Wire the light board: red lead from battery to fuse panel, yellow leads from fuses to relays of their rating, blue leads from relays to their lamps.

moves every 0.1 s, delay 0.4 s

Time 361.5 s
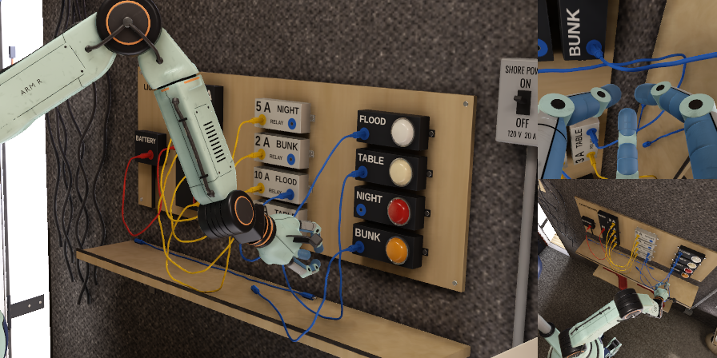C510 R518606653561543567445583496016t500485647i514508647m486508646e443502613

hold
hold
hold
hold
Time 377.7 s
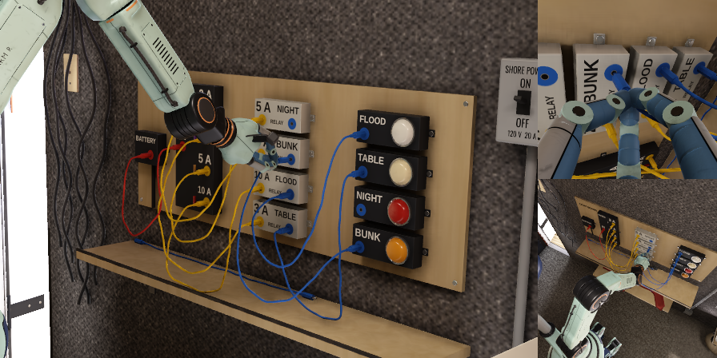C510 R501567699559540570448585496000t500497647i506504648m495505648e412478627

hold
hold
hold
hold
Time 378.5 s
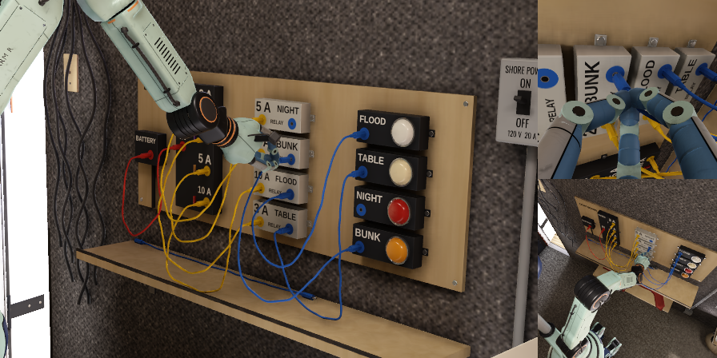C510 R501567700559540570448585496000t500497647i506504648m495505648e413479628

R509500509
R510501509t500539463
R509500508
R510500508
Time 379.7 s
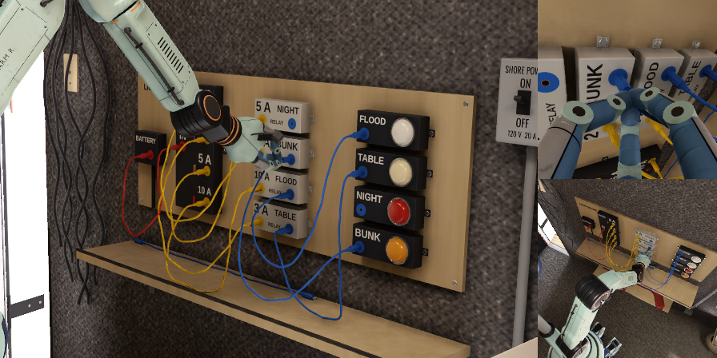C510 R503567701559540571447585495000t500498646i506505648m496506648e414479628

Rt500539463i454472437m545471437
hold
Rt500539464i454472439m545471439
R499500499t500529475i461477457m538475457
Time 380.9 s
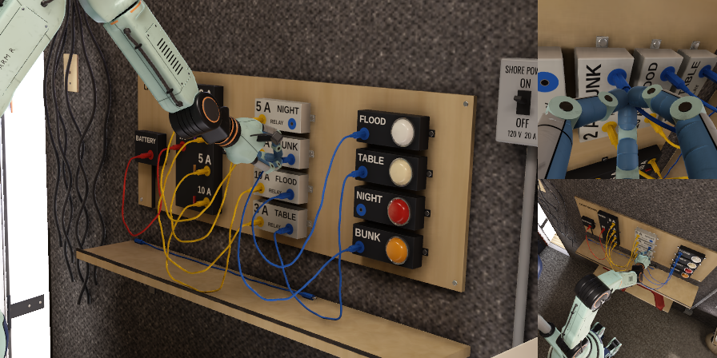C510 R502567701559540570448585496004t500490645i509504646m491505646e413479628

R464520472490508517500
R464525474487509517500
R467527478486509516500m501500500
R480518487491506511500
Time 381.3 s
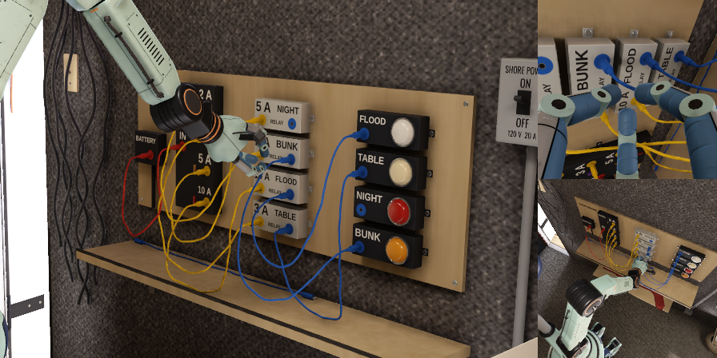C510 R492567691558547566441581494015t500485647i514508646m486508646e405473623

hold
R500503500
hold
hold
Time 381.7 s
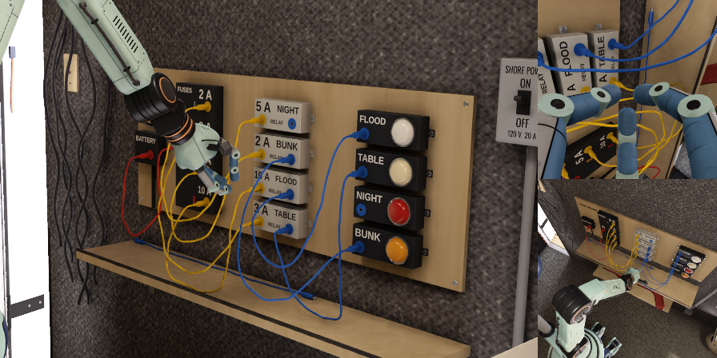C510 R477578679551570549423563490015t500485646i513507646m486508646e396469619

hold
hold
R487515493492505505500t500505500i496498500m503498500
R474531487484509510500
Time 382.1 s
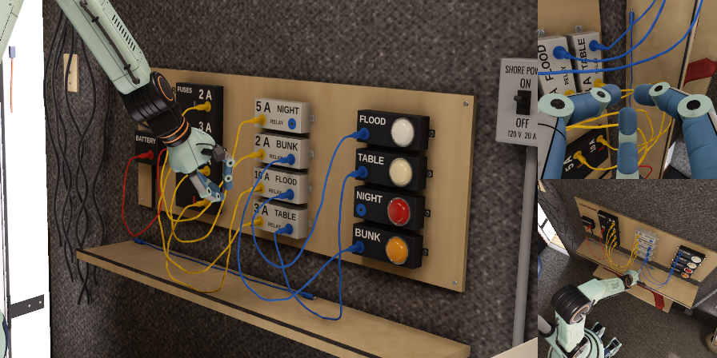C510 R476580677549574546420560490014t500485646i513508646m487508646e395469619

R474533489483509509500t500505500i496498500m503498500
R482529492485508505500t500505500i496497500m504498500
R486528494485507503500t500505500i496497500m504498500
R486536498483507502500t500505500i496497500m504498500
R486545503479507499500t500504500i496498500m504497500
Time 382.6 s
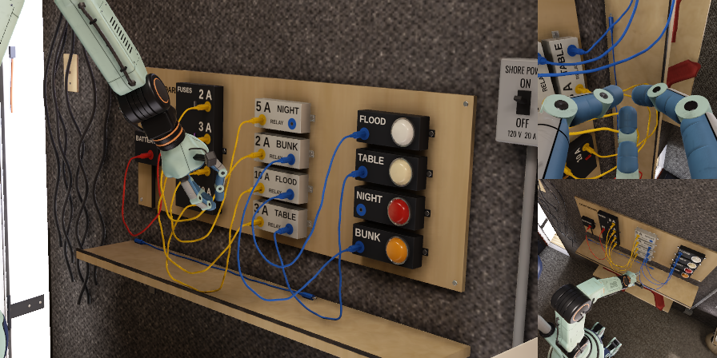C510 R471586674546582534416552489009t500488647i511506647m489507646e396469620

R494549510479507493500i496498499m504497500
R504548518482506488500t500505497i494496496m505497497
R514543525487505484500t500506497i493495496m506496496
R523536529491505481500
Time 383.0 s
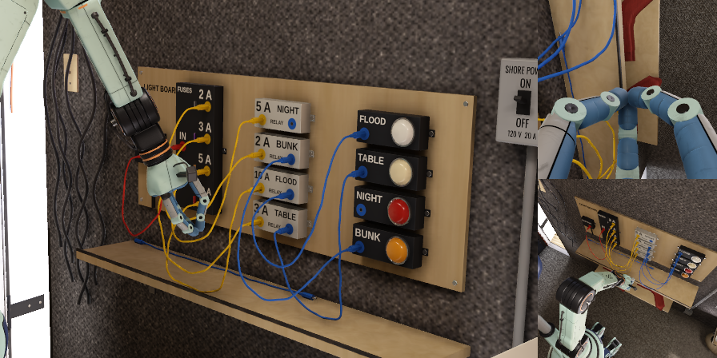C510 R463600671544589509411545487001t500493647i507504647m492505647e401474629

R530528531496506479500
R535523532501506479500
R538519532505505482500
R541515531507505486500
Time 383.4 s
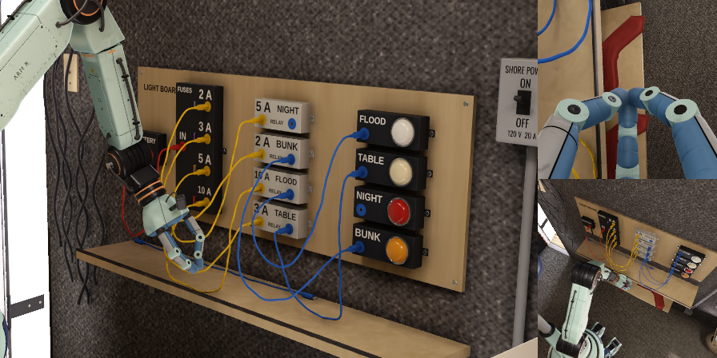C510 R465620677557580481418554483000t500494647i506504647m493504647e411492655

R543512529508505490500
R544510528509504492500i493496496
R542508526510503493500t500506497i493495496m506496497
R540506523509503493500t500508496i490494494m508495495
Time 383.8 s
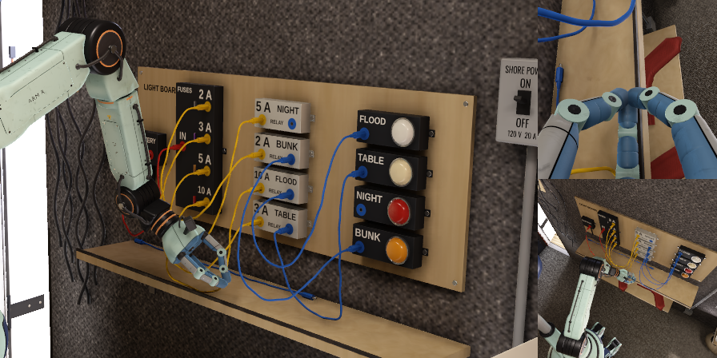C510 R479630691575561474435575489000t500494647i506504648m493504647e416515671

R535505518508502494500
R528504514507502495500
R518502508t500508496
R508500503502500499500
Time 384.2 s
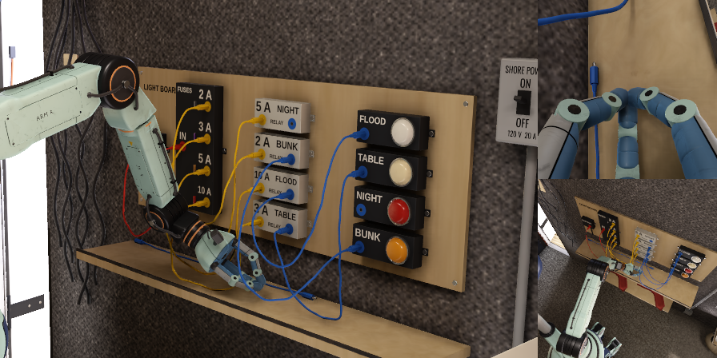C510 R497635704581554476445583503000t500494647i506504648m493504647e422531675

hold
R501500500
hold
hold
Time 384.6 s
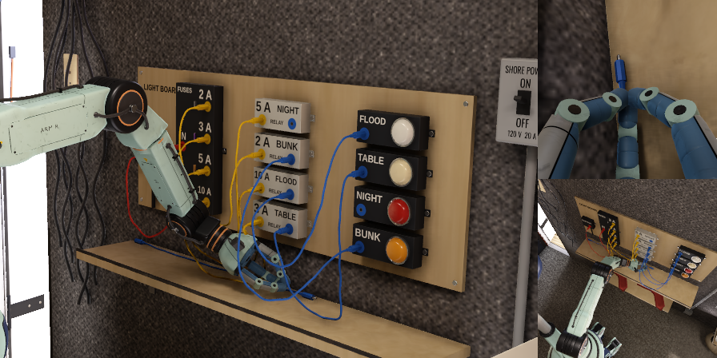C510 R509636710583550478451586513000t500494647i506504648m493504647e425541676

hold
hold
hold
hold
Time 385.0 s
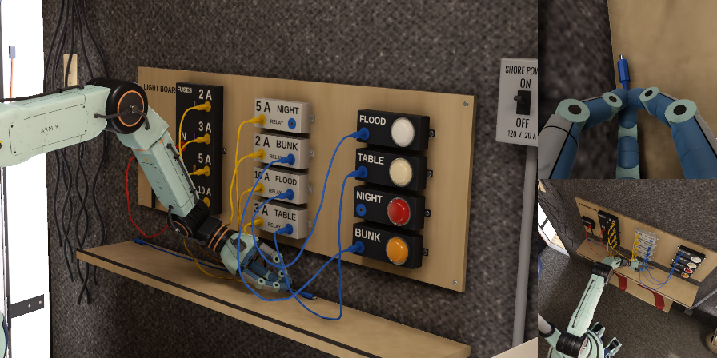C510 R509636710584550478452586513000t500494647i506504648m493504647e425541675

hold
hold
hold
Rt500506497i493495495m506496496
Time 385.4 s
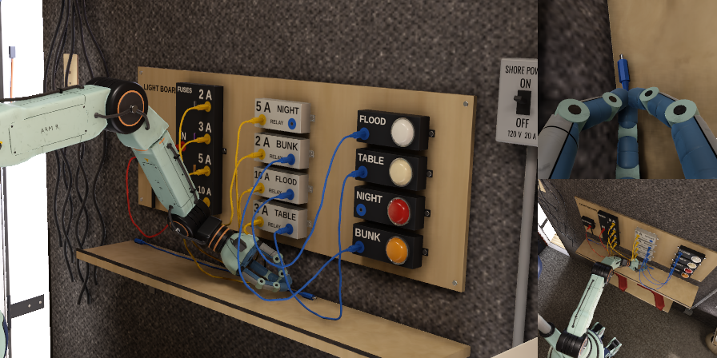C510 R509636710584550479452586513000t500494647i506504648m493504647e425541675

Rt500499498i499499497m500499498
Rt500493499i505503499m495502499
Rt500492500i507503500m494503500
Rt500493500
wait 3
R504501501
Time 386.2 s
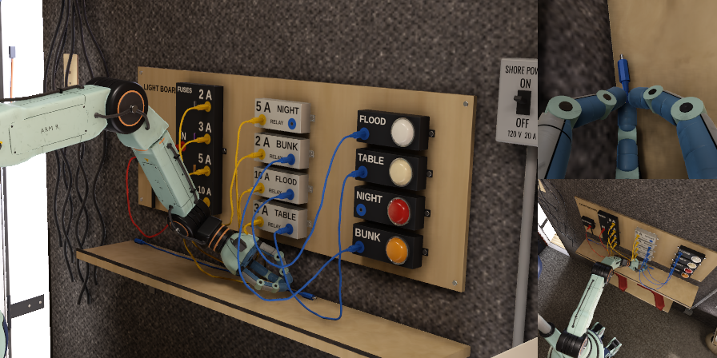C510 R509636710584550479451586513006t500489646i509506646m490506646e425541675

R510502502
R514503503
R516503503
R512503502
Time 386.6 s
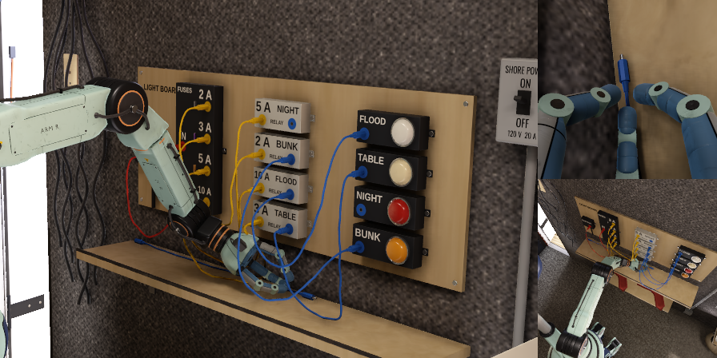C510 R509636710584550479452586513014t500485646i513507647m487507647e425541675

R507505500
R503505500
R501505500
R500504500
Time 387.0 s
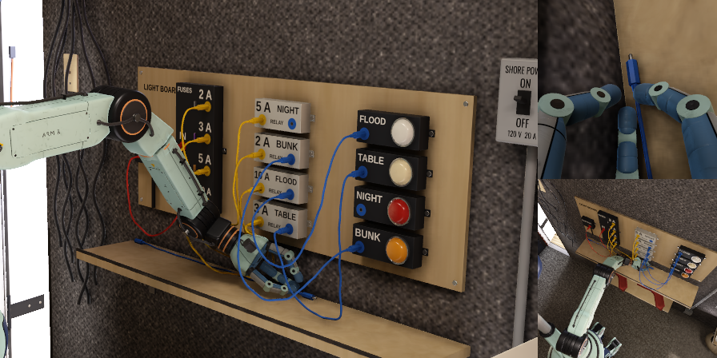C510 R515637712584550478452586513014t500485646i513507647m487507647e427545675

hold
hold
hold
R500504500t500504500i495498499m504498500
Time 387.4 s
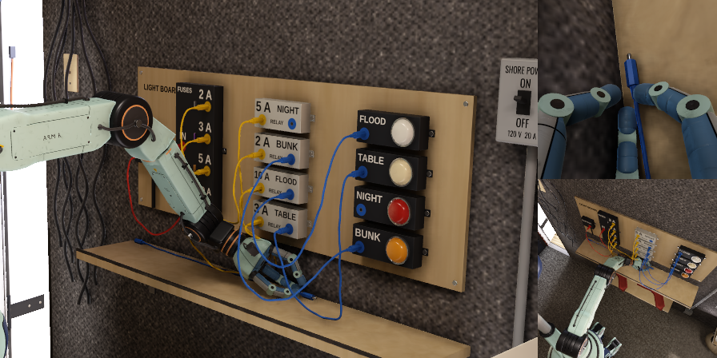C510 R516639712584550479452587513014t500485646i513507647m487507647e428547675

R500506500
R501506500t500505500i495498500m505498500
Rt500505500i495500500m505499500
R501503499t500504500i495500500m505500500
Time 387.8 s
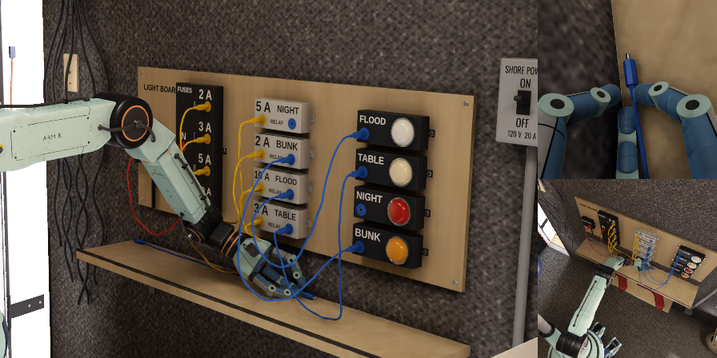C510 R516639712584550479452586513014t500485646i513507647m487507647e428548675

Rt500505500i494500500m506500500
Rt500505500i494500500m507500500
R501501500t500506499i493499499m507499499
R501496500t500508499i492499499m508499499
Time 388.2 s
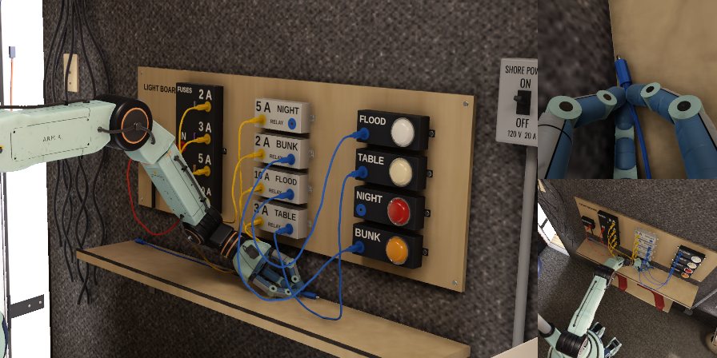C510 R516640712584550479451586513003t500490647i509502647m491502647e428549675

R500491498t500505498i494500498m506499498
R492486490t500508496i489496494m511495494
R483486483t500510494i486493492m514493492
R486491488t500510495
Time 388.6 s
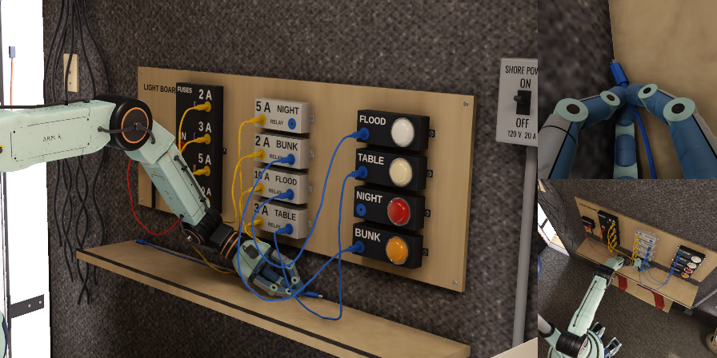C510 R516640712584550479451586513001t500492648i508502649m492502649e427549675

R495497496
hold
hold
hold
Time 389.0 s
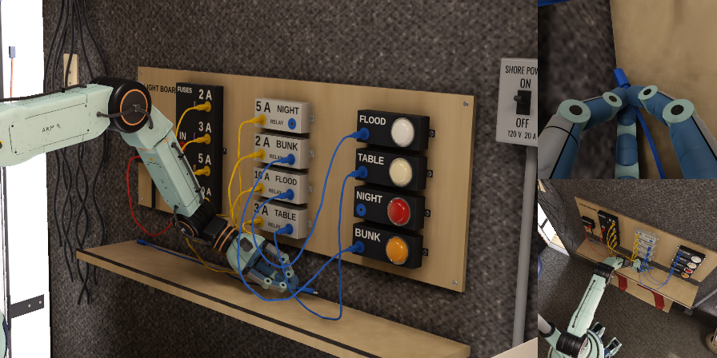C510 R511635707584550479451586513000t500494648i507503649m493503649e427540674

hold
hold
hold
hold
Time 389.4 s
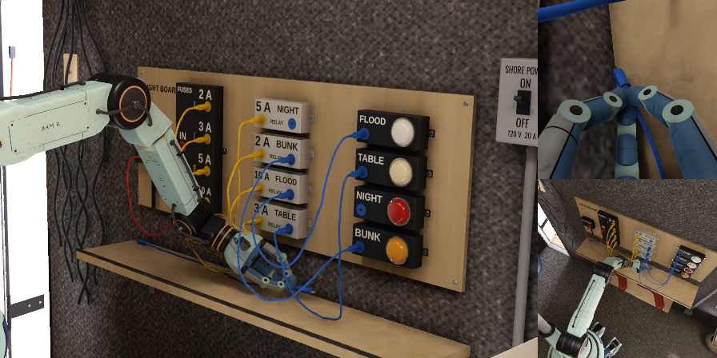C510 R511635707584550478451586513000t500494648i507503649m493503649e427538674

hold
hold
hold
hold
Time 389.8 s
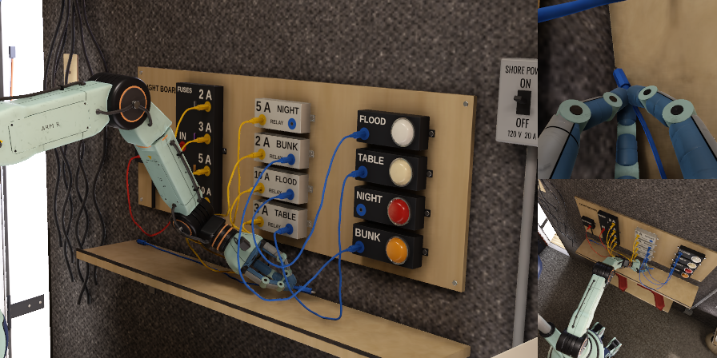C510 R511635707584550478451586513000t500494648i507503649m493503649e427538674

hold
hold
hold
hold
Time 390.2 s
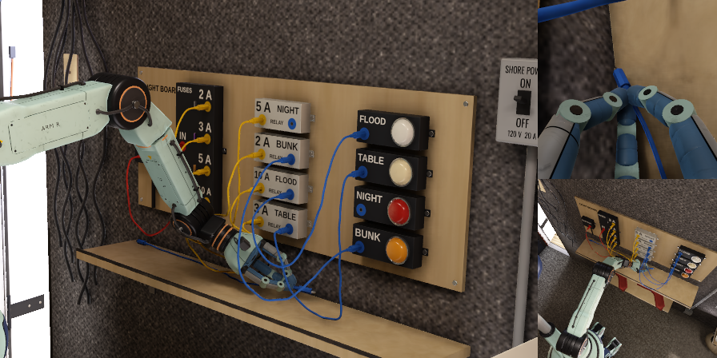C510 R511635707584550478451586513000t500494648i507503649m493503649e427538674

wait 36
R491497482497500502500t500514493i482491489m518490489
R484493464493501505500t500526483i467482473m533482473
R482489454492502506500t500538469i455475449m545475449
R484488449493503507500t500542461i453473437m547473436
